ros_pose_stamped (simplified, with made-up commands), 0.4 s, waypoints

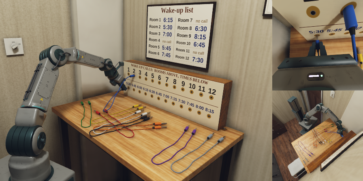R 785 27 66, 60 -19 -77, -30 -95 0, 13. Camera -378 -719 497, 83 47 -31, 49 -87 2
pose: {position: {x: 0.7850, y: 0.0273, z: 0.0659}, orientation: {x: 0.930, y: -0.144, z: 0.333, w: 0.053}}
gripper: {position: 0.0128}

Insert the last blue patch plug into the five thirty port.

pose: {position: {x: 0.8075, y: 0.0197, z: 0.0663}, orientation: {x: 0.930, y: -0.144, z: 0.335, w: 0.053}}
gripper: {position: 0.0000}
